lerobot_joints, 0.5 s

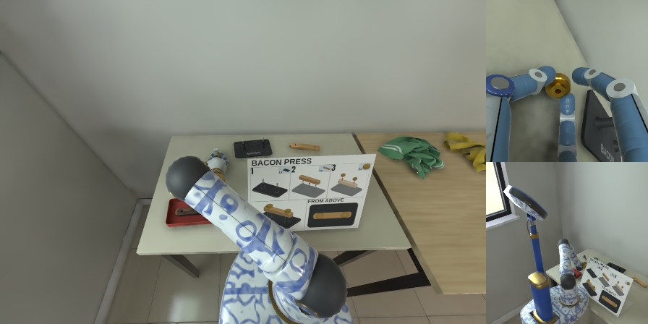R joints -58 65 -23 109 39 -54 72, 624 268 891, 96 8 -27, 20 -86 47, 24, tips 0 -22 147, 13 7 149, -19 12 147. Torso joints 578. Base. Head -1 52. Camera 15 150 1596, 62 -1 -79, -1 -100 0
{"j1.pos": -57.8, "j2.pos": 64.5, "j3.pos": -23.4, "j4.pos": 108.5, "j5.pos": 39.3, "j6.pos": -53.7, "j7.pos": 71.7, "grip.pos": 17, "thumb_x.pos": 0.0, "thumb_y.pos": -22.1, "thumb_z.pos": 146.9, "index_x.pos": 13.4, "index_y.pos": 7.3, "index_z.pos": 148.6, "middle_x.pos": -18.9, "middle_y.pos": 11.5, "middle_z.pos": 146.8, "t1.pos": 578.1, "forward.pos": 0.0, "left.pos": 0.0, "turn_left.pos": 0.0, "pan.pos": -0.8, "tilt.pos": 51.8}

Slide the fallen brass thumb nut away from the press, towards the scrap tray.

{"j1.pos": -57.7, "j2.pos": 65.1, "j3.pos": -23.1, "j4.pos": 108.2, "j5.pos": 39.5, "j6.pos": -53.9, "j7.pos": 71.8, "grip.pos": 6, "thumb_x.pos": 0.0, "thumb_y.pos": -16.1, "thumb_z.pos": 144.8, "index_x.pos": 13.4, "index_y.pos": 7.2, "index_z.pos": 148.7, "middle_x.pos": -14.0, "middle_y.pos": 4.7, "middle_z.pos": 144.0, "t1.pos": 578.1, "forward.pos": 0.0, "left.pos": 0.0, "turn_left.pos": 0.0, "pan.pos": -0.9, "tilt.pos": 51.8}
